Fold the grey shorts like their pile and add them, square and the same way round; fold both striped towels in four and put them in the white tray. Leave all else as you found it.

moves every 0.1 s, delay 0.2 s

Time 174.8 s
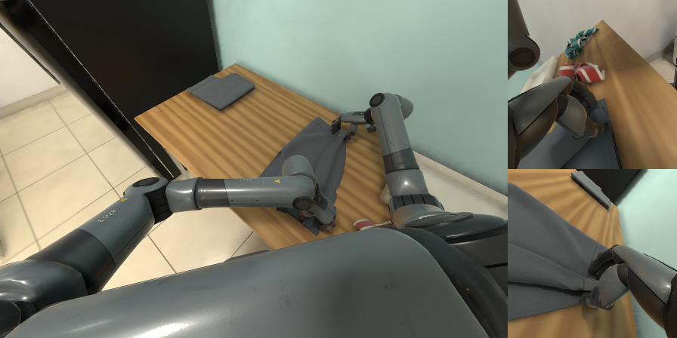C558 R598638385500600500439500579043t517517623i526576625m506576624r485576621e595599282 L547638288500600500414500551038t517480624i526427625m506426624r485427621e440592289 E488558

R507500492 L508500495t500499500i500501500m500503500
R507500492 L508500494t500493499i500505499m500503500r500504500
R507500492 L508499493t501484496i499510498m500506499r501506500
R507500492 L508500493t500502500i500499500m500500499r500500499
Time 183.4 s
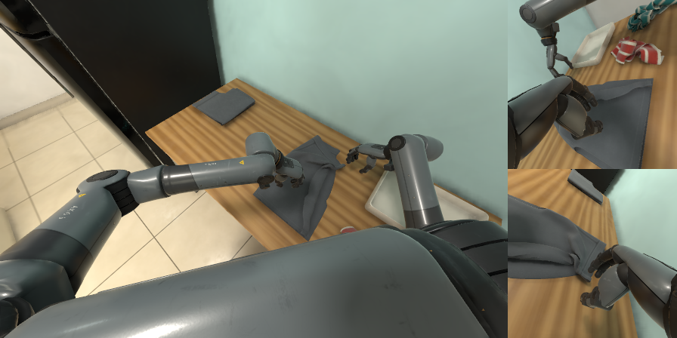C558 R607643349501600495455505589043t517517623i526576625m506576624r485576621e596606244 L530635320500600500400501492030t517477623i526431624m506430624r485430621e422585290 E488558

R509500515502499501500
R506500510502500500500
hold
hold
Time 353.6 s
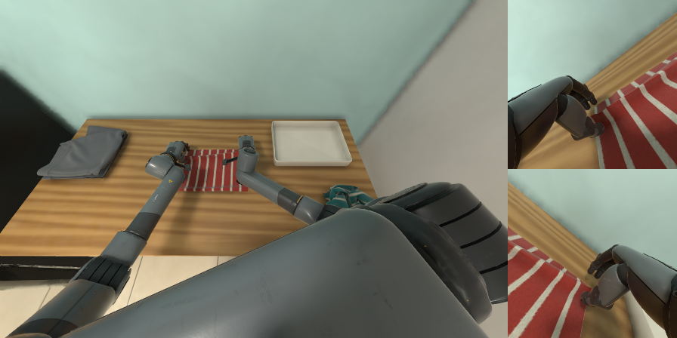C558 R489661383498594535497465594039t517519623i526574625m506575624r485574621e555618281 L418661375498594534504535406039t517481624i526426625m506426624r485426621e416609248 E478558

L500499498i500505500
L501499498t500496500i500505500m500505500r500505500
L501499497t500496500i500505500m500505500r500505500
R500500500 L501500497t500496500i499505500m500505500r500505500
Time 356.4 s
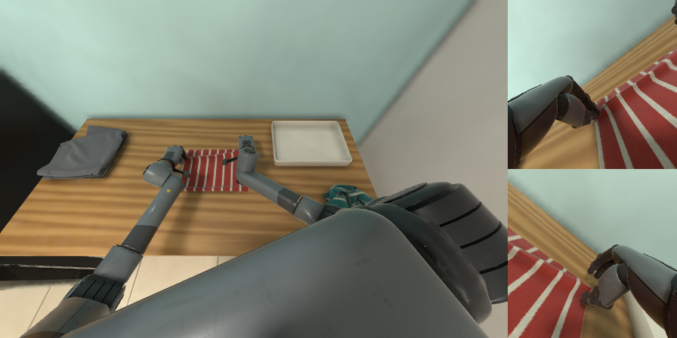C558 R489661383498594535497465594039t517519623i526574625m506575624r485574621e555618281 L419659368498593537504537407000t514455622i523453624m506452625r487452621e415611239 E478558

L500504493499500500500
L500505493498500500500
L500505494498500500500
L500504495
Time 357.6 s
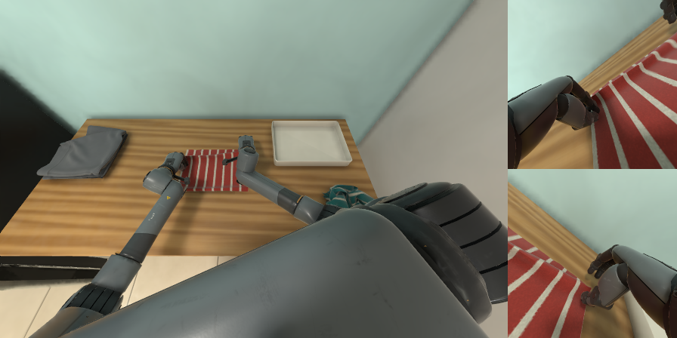C558 R489661383498594535497465594039t517519623i526574625m506575624r485574621e555618281 L419663362498594534504534406000t515458623i524447625m506448625r487449621e415612235 E478558

L501492502497501500500t500520501i502483502m500484502r498483501
L502487504496500500500t500522501i502481501m500483500r498480500
L502487506494500500500i501485499m500487499r499487499
L503488508494501499500t501507500i501493499r499493499
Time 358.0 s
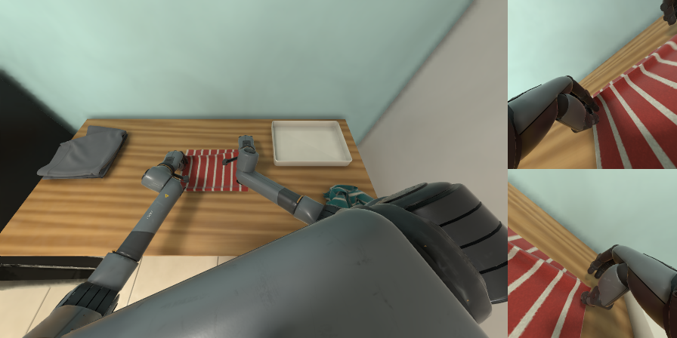C558 R489661383498594535497465594039t517519623i526574625m506575624r485574621e555618281 L419661362499595532503532405010t515465623i525439627m506439626r486441622e412611236 E478558

L504491510494501499500i500498499
L505493513494501500500
L505494516494500500500t501499500i500501499
L505496517493500500500
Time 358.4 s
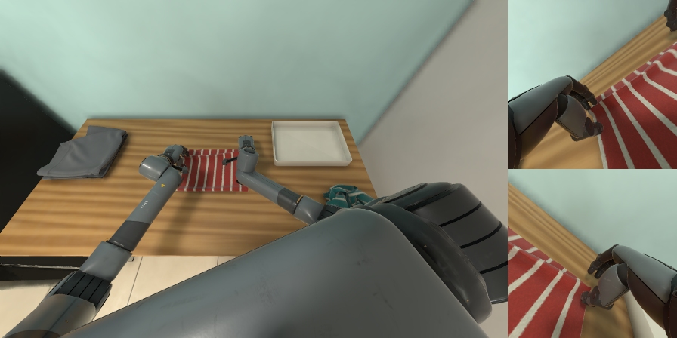C558 R489661383498594535497465594039t517519623i526574625m506575624r485574621e555618281 L421657365500597524503524403037t516480623i526426626m506427625r485427621e409607242 E478558

L506500516493500500500m500501500
L505506514494500500500
L503511509495500500500
L502513504
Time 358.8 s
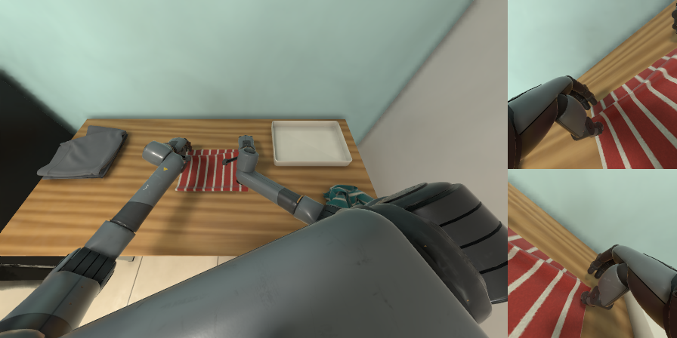C558 R489661383498594535497465594039t517519623i526574625m506575624r485574621e555618281 L423656373500599512502512401036t517479623i526427625m506427625r485427621e411602255 E478558

L501512501
L500510500500500500500
L500506500
L500502500
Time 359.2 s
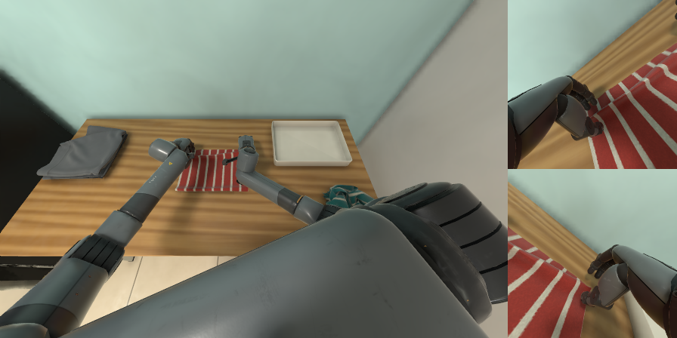C558 R489661383498594535497465594039t517519623i526574625m506575624r485574621e555618281 L424661375500600509502509400036t517479623i526427625m506427625r485427621e414601258 E478558

hold
hold
Lt500496500i500505500m500506499r500505500
hold
Lm500506500r500505500
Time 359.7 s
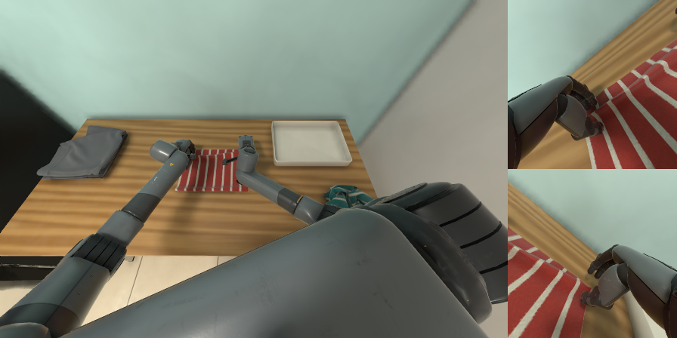C558 R489661383498594535497465594039t517519623i526574625m506575624r485574621e555618281 L424662375500600509502509400036t517479623i526427625m506427625r485427621e414602258 E478558

Lt500497500i500505500m500504500r500505500
Lt500497500i500505500m500504500r500505500
Lm500505500r500505500
Lt500497500i500505500m500505500r500505500
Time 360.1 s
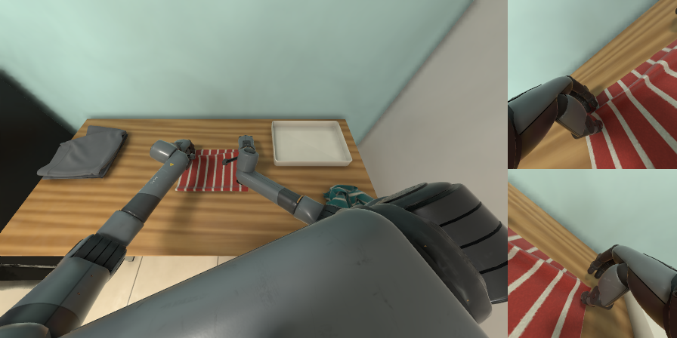C558 R489661383498594535497465594039t517519623i526574625m506575624r485574621e555618281 L424662375500600509502509400026t517475623i525432625m506434625r486432621e414602258 E478558

Lt500497500i500505500m500505500r500505500
Lt500496500i500505500m500505500r500505500
Lt500496500i500505500m500505500r500505500
Lt500496500i500505500m500505500r500505500
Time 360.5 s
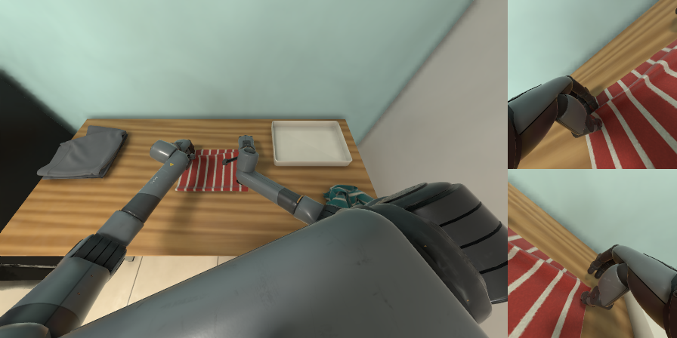C558 R489661383498594535497465594039t517519623i526574625m506575624r485574621e555618281 L424662375500600509502509400017t517472623i525438625m506440624r486439621e414602258 E478558

Lt500496500i500505500m500505500r500505500
Lt500496500i499506500m500505500r500505500
Lt500496500i499506500m500505500r500505500
Lt500496500i499506499m500505500r500505500
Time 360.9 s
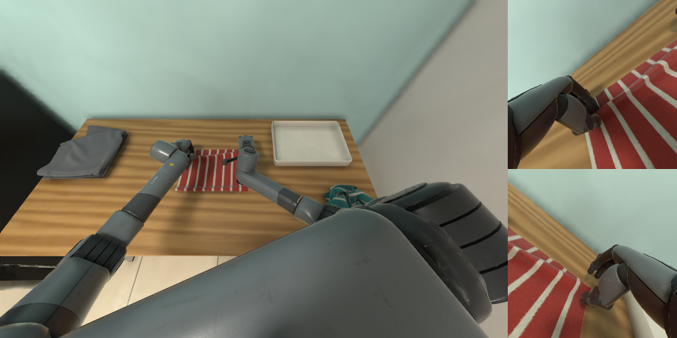C558 R489661383498594535497465594039t517519623i526574625m506575624r485574621e555618281 L424662375500600509502509400006t517468623i524444625m506446625r487445621e414602258 E478558

Lt500496500i500505499m500504500r500505500
Lt500494500
Lt500497499i500502499m500502499
Lt502482494i499512496m500507497
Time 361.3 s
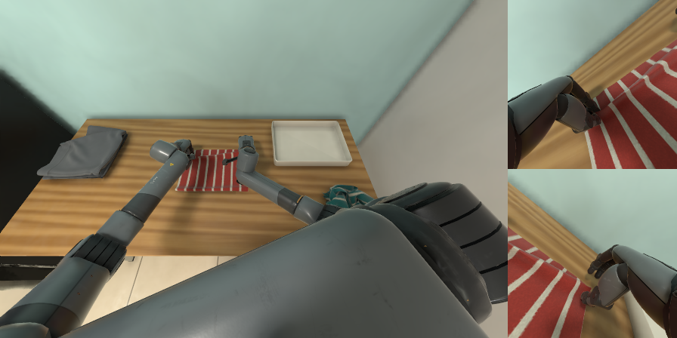C558 R489661383498594535497465594039t517519623i526574625m506575624r485574621e555618281 L424662375500600509502509400000t517466624i524449625m506450626r487451621e414602258 E478558

Lt504467485i498521490m500512493
Lt506458477i498526486m500515491
hold
Lt507460478i498525487m500514492
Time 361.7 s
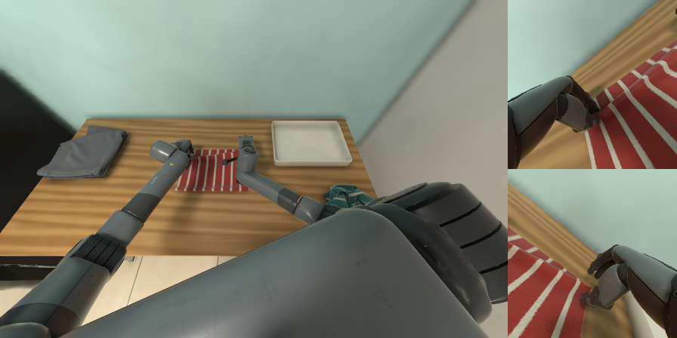C558 R489661383498594535497465594039t517519623i526574625m506575624r485574621e555618281 L424662375500600509502509400000t516464624i524450625m506451626r487452621e414602258 E478558

hold
hold
hold
hold
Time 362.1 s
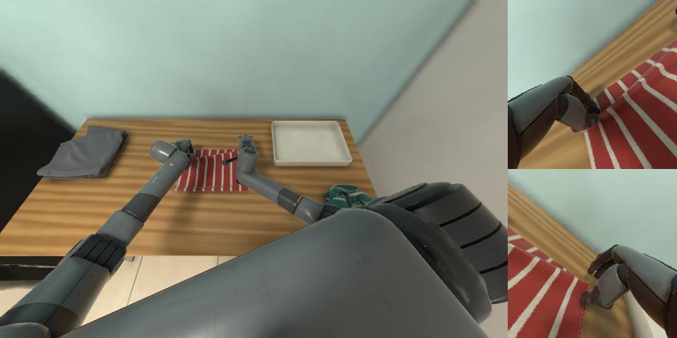C558 R489661383498594535497465594039t517519623i526574625m506575624r485574621e555618281 L424662375500600509502509400000t515463623i524451625m506451625r487452621e414602258 E478558

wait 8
L500499499501500500500
L500498497
L500498496502500500500
L500499495
L500500495502500500500
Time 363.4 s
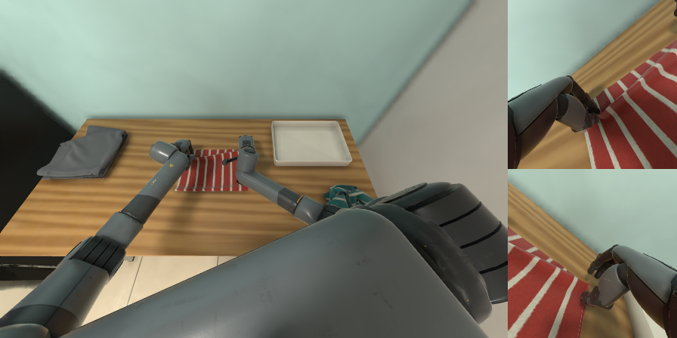C558 R489661383498594535497465594039t517519623i526574625m506575624r485574621e555618281 L424662374500599511502511401000t515463623i524451625m506451625r487452621e413602256 E478558

L500501494501500500500
L500502494499500500500
L500502495e495499497
L500503494499500500500
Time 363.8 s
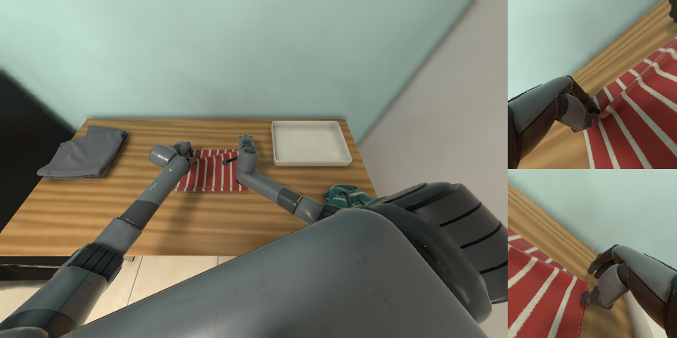C558 R489661383498594535497465594039t517519623i526574625m506575624r485574621e555618281 L424662371500599512502512401000t515463623i524451625m506451625r487452621e412604254 E478558

L499502495498500500500
L500502496
L501502497498500500500
L500502497497500500500
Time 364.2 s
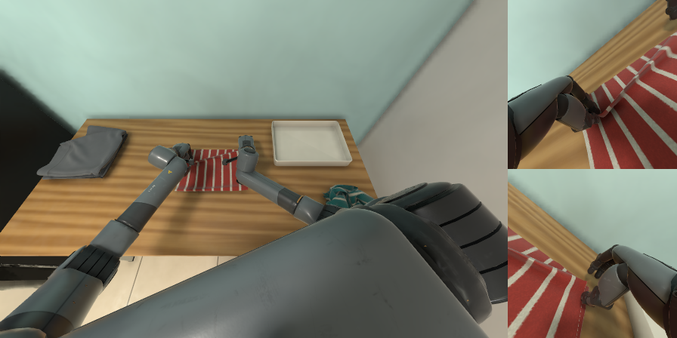C558 R489661383498594535497465594039t517519623i526574625m506575624r485574621e555618281 L424663369500600510502510400000t515463623i524451625m506451625r487452621e411603253 E478558

L500501497
L500501498498500500500
hold
L500502499
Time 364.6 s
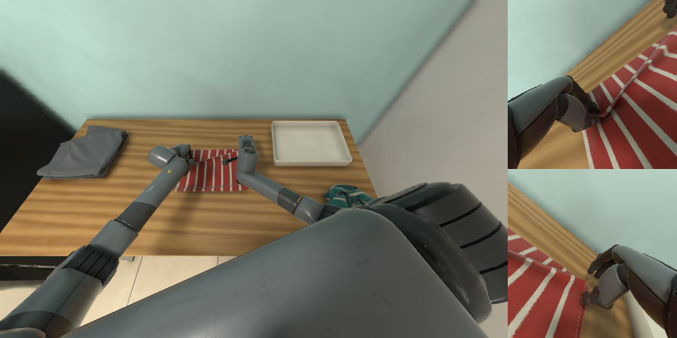C558 R489661383498594535497465594039t517519623i526574625m506575624r485574621e555618281 L424663368500600506502506400000t515463623i524451625m506451625r487452621e410603253 E478558

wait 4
L499500500
L500499500502500500500
L500497500504500500500
L500496501505500500500
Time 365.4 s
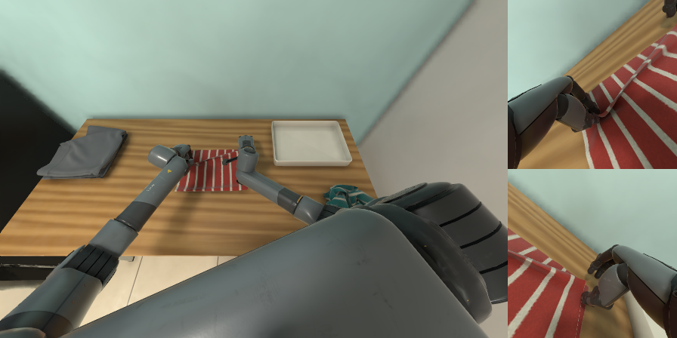C558 R489661383498594535497465594039t517519623i526574625m506575624r485574621e555618281 L424663368500600506502506400000t515463623i524451625m506451625r487452621e410603252 E478558

L500496502505500500500
L500497503506500500500
L501499504506500500500
L501500505506500500500
